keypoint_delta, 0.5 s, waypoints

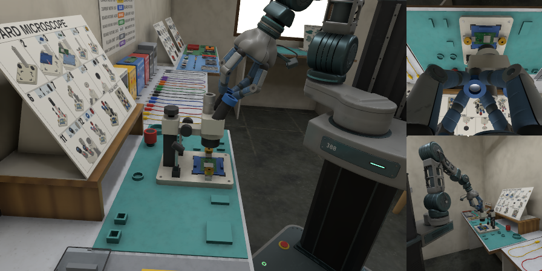R 83 202 700, -45 89 2, -64 -31 -71, 27, tips 0 -22 156, 23 0 156, 0 25 157, -23 0 157. Base. Camera 1215, 3 43 90, 100 -7 0

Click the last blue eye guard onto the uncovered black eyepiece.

R502494500493495491512505512t500530481i458500469m500455467r544501467 B500500500
